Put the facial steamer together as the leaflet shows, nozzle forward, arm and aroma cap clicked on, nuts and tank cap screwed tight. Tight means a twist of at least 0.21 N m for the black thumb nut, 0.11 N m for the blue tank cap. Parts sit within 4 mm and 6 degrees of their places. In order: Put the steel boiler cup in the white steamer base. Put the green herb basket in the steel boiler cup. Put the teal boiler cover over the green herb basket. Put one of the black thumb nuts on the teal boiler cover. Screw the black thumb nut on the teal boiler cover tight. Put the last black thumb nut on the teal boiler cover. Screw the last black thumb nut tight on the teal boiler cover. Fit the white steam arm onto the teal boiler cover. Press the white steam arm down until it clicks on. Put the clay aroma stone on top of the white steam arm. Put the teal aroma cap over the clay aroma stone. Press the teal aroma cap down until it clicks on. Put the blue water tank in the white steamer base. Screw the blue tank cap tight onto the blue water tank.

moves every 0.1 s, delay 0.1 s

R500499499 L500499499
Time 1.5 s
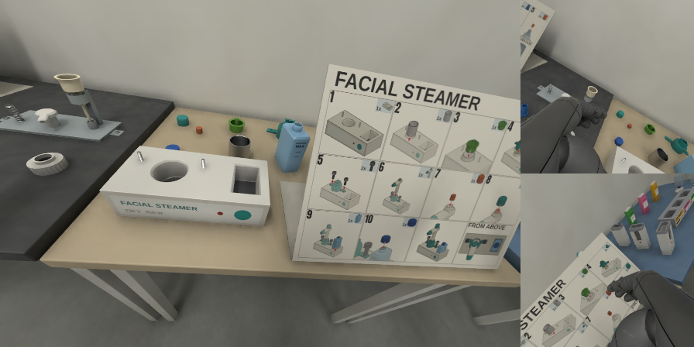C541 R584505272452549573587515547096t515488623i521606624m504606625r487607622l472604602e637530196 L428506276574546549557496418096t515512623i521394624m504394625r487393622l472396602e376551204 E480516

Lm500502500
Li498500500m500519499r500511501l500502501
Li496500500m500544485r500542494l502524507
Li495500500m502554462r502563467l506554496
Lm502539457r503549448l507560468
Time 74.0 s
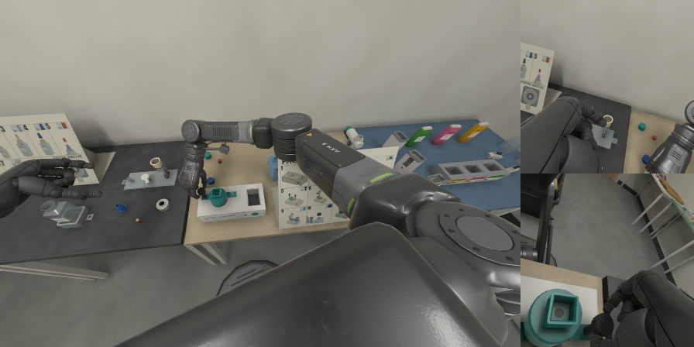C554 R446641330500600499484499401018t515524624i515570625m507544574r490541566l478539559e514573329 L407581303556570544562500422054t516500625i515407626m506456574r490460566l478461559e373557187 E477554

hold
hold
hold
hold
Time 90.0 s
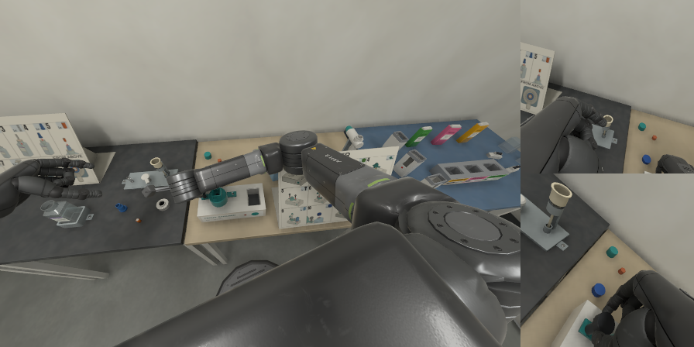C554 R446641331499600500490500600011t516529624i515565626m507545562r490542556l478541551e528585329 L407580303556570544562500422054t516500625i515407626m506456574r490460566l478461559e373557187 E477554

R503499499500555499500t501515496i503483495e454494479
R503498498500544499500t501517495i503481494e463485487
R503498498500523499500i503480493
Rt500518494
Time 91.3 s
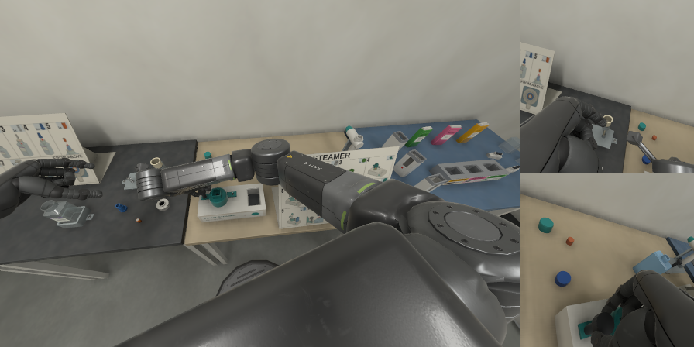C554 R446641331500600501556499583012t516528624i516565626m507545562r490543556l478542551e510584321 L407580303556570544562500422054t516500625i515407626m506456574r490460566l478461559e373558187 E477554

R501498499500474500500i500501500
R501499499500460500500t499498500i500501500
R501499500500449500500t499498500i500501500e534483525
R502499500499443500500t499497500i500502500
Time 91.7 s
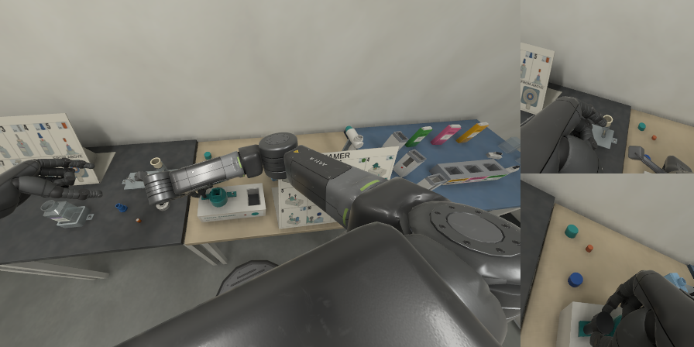C554 R446641331500600501516499599015t517526624i516568626m507545562r490543556l478542551e520580329 L407580303556570544562500422054t516500625i515407626m506456574r490460566l478461559e373558187 E477554

R501499500499443500500t500498500e542477524
R501500499499443500500t499499500m500499505r500498503l500499501
R501499499500443500500m500498507r500499503l501498505e538476516
R501499499499442500500m499499509r500498506l500499504
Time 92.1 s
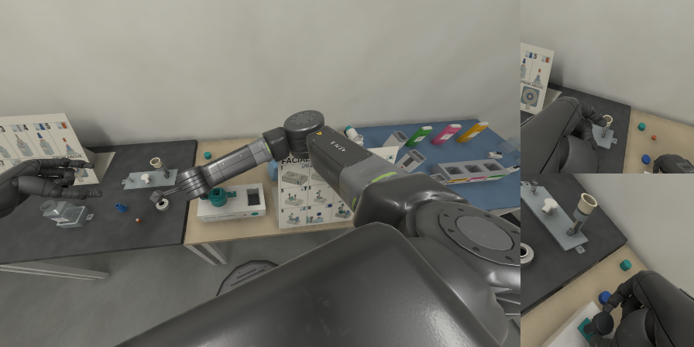C554 R446641331501600500448500586018t516524624i516570626m507544564r490543557l478541551e532574336 L407580303556570544562500422054t516500625i515407626m506456574r490460566l478461559e373557187 E477554

R501499499499444500500r500499504l500499503e521469510
R501499500499452501500m500500502l500500502
R501498501499461502500m500501502r500500502
R501498501499469501500r500500502l501500502
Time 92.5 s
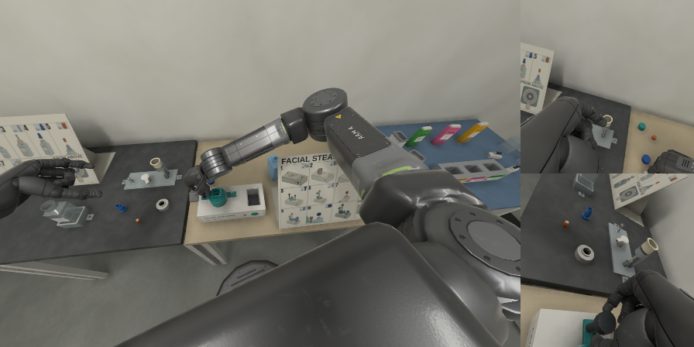C554 R446641330501600501402501519017t516524624i516570626m506543572r490541562l478540556e540560340 L407580303556570544562500422054t516500625i515407626m506456574r490460566l478461559e373557187 E477554

R500497502500473501500i499500499r500500502
R499498501500475501500m500500501r500500502l501500502e497503499
R500499501500474500500e506529498
R502500500499472500500r500500501l500500501
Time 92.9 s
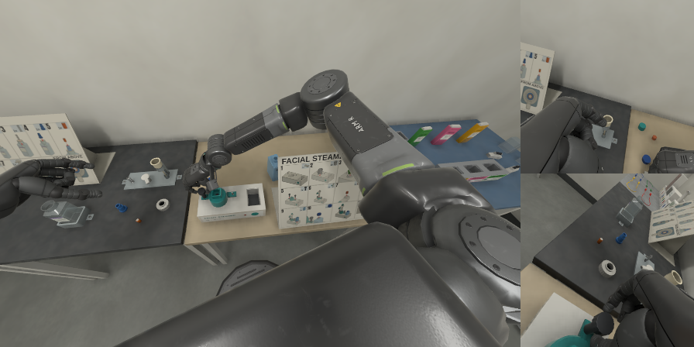C554 R446641331500600501401500485018t516524624i515570625m506544574r490541565l479539558e538556340 L407581303556570544562500422054t516500625i515407626m506456574r490460566l478461559e373557187 E477554

R502499499500465500500e497542492
R501497499500458500500
R501500499500451500500
R500500500500446500500
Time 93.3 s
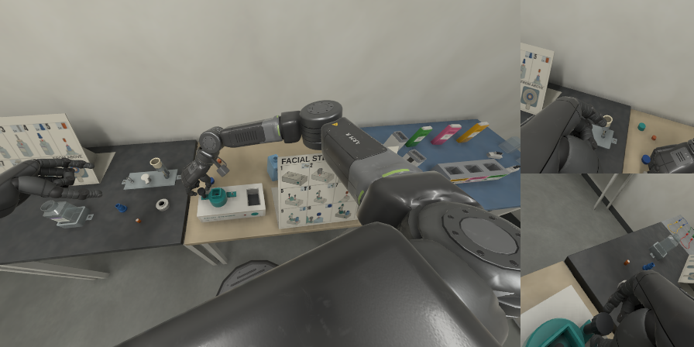C554 R446641331501600500418501442018t516524624i515570625m506544574r490541565l478539559e537571337 L407580303556570544562500422054t516500625i515407626m506456574r490460566l478461559e373557187 E477554

R501499499500444500500
R501498499500442500500
R502498499500452500500
R502498500501474500500
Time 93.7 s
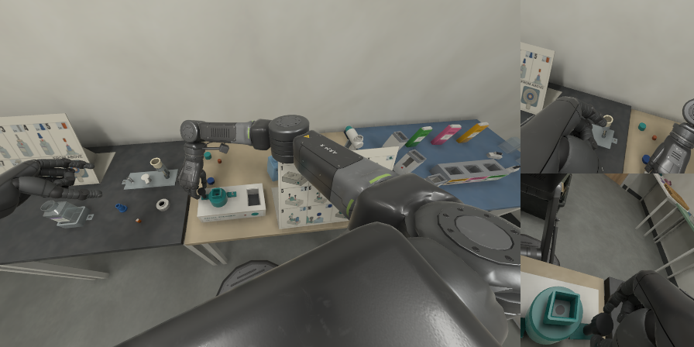C554 R446641330500600499491499400018t516524624i515570625m506544574r490541565l478539559e511574326 L407581303556570544562500422054t516500625i515407626m506456574r490460566l478461559e373557187 E477554

hold
R503499501501499499500t499500500
hold
hold
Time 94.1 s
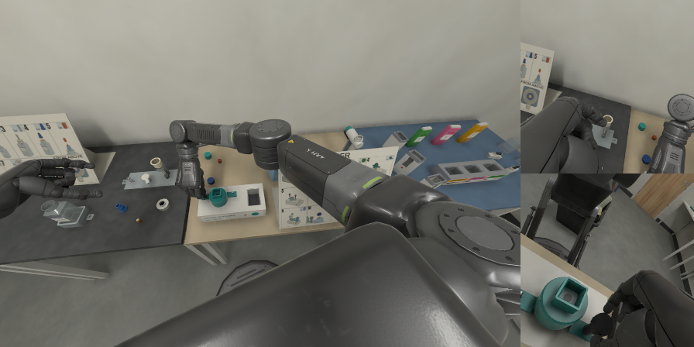C554 R446641331500600500505500400018t515524624i515570625m506544574r490541565l478539559e508574325 L407580303556570544562500422054t516500625i515407626m506456574r490460566l478461559e373558187 E477554

Rt500502500i500499500
R501499500501502500500t500505500i500497500
R501499500501505500500
R502499500500512501500t500499500i500496500
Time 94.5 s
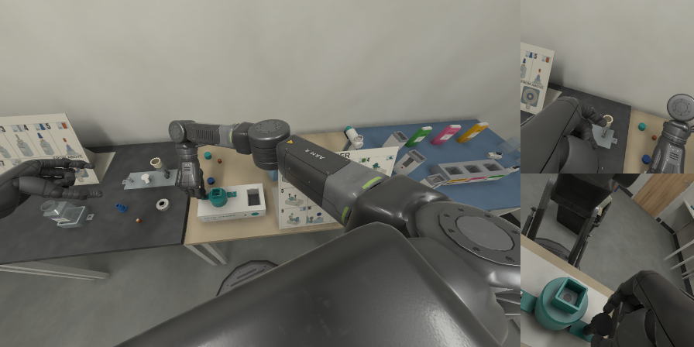C554 R446641331501600501503501400015t515526625i515568625m506543574r490541565l478539559e509574325 L407581303556570544562500422054t516500625i515407626m506456574r490460566l478461559e373558187 E477554

R502499499500521501500t500499500e524502515
R502499500500529500500i500496501
R501499500500534500500t501507499i501496499
R501499500500538501500t502521494i502483494m500500498r500500498l501500498e542501516
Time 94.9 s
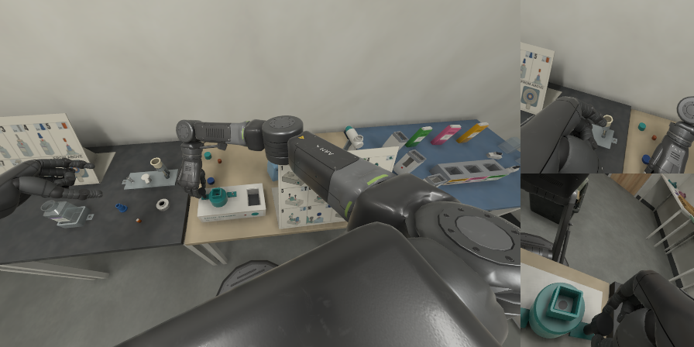C554 R446641331501600501478501403015t514525625i515566626m506543574r490541565l478539559e517574330 L407580303556570544562500422054t516500625i515407626m506456574r490460566l478461559e373558187 E477554

R501499500500539501500t504531488i505472487m500500497r500500497
R501499500500538501500t505534486i506469486m500500497l501500497
R501498500500538501500i506469486m500500497r500500497e532493510
R501498500500538500500m500500497r500500497l501500498
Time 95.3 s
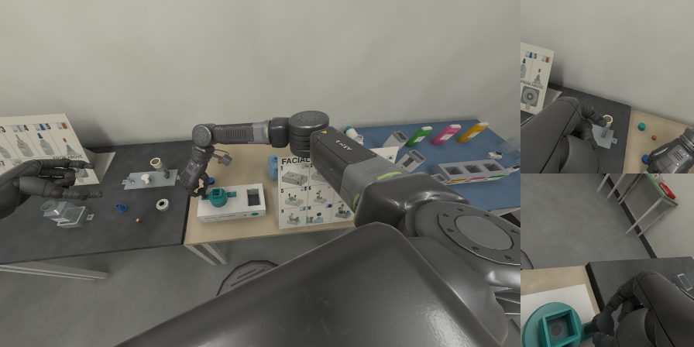C554 R446641331500600501427501432010t514529624i515564625m506544571r490541563l479539556e536574337 L407581303556570544562500422054t516500625i515407626m506456574r490460566l478461559e373558187 E477554

R501499500500538500500m500500497l500500498
R501498500500536501500m500500497r500500497l500500498
R502499499500533501500
R501499499500532501500m500500497r500501497l500501498e505491502
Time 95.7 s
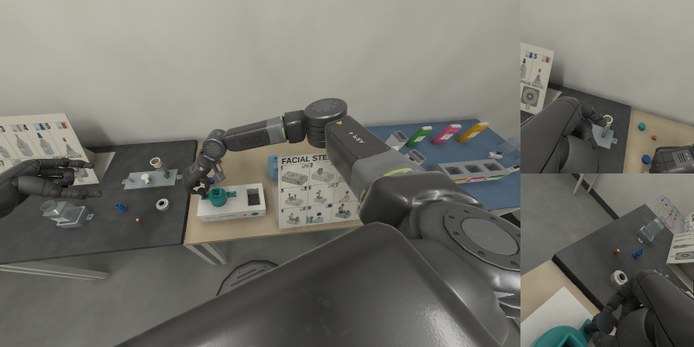C554 R446641331501600501404501471010t514529624i515565625m506544568r490540560l479540554e542568339 L407580303556570544562500422054t516500625i515407626m506456574r490460566l478461559e373557187 E477554

R501499499499531500500
R501499499499533500500t505533486m500500497l500501498
R501499499500537500500m500501498r500501499l500501499
R501498499501539500500
